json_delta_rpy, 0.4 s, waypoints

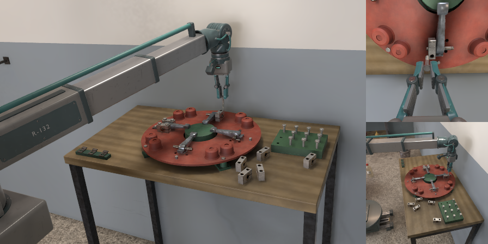R 904 -278 953, 0 -1 -100, -1 100 -1, 12. Camera -374 -805 1468, 80 44 -41, 44 -89 -9

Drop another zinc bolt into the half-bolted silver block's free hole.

{"arm": {"position": {"x": 4.6, "y": 12.4, "z": -8.0}, "rotation": {"roll": 0.2, "pitch": -0.1, "yaw": 0.0}, "grip": 0.00}}
